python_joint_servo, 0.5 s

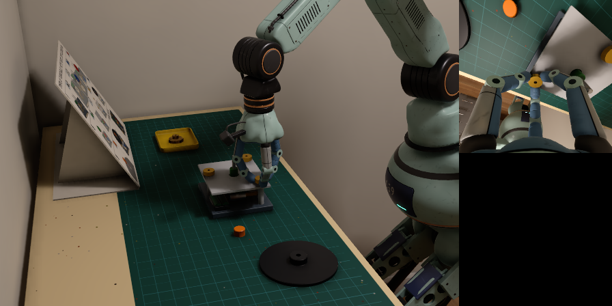R joints -24 23 89 -5 59 117, 466 210 74, -1 -1 -100, 0 -100 1, 19, tips 0 -17 145, 15 9 146, -15 8 146. Torso joints 187. Base. Camera 779 1306 621, -20 -90 -40, -97 23 -3
arm.servo_j([-0.422, 0.405, 1.551, -0.091, 1.030, 2.038])
arm.gripper.move(0.019)
arm.move_thumb(0.000, -0.017, 0.145)
arm.move_index(0.015, 0.009, 0.146)
arm.move_middle(-0.015, 0.008, 0.146)
torso.move(0.187)
base.move(0.000, 0.000, 0.000)

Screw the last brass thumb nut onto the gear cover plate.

arm.servo_j([-0.423, 0.400, 1.556, -0.093, 1.025, 2.899])
arm.gripper.move(0.026)
arm.move_thumb(0.000, -0.022, 0.146)
arm.move_index(0.018, 0.011, 0.146)
arm.move_middle(-0.019, 0.010, 0.146)
